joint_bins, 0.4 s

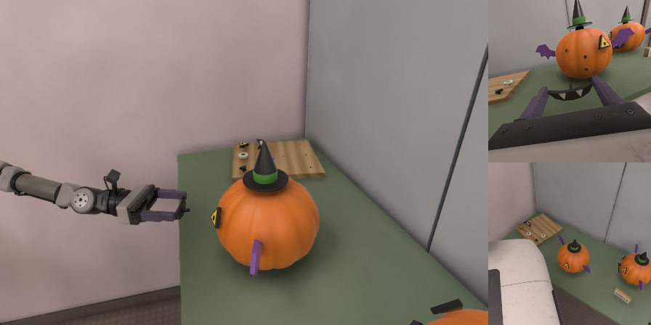R joints -77 63 142 135 106 -11 36, 513 -244 73, 36 -93 -3, -93 -36 5, 83. Torso joints 680. Base. Camera 93 -685 476, 77 45 -46, 48 -88 -6

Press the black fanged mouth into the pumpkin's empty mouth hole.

155 107 135 106 154 97 125 169 129 128 128 128
